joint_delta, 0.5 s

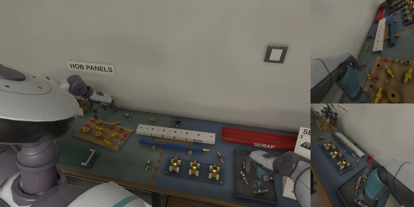R joints 110 66 -118 99 113 -26 -30, 689 -323 98, 3 12 -99, 70 70 11, 28, tips 21 24 153, 22 91 155, 9 54 93. L joints 49 74 -43 103 72 -49 -5, 660 472 98, 4 11 -99, -88 47 2, 54, tips 22 -7 153, 22 -109 155, 9 -54 93. Torso joints 524. Base. Camera -62 -386 954, 66 47 -59, 56 -83 -3

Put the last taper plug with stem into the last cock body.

R500500500500500500500499t500501500i500499500m500500500 L504461498555240381799473t500481500i500520500m499500500 B500500500
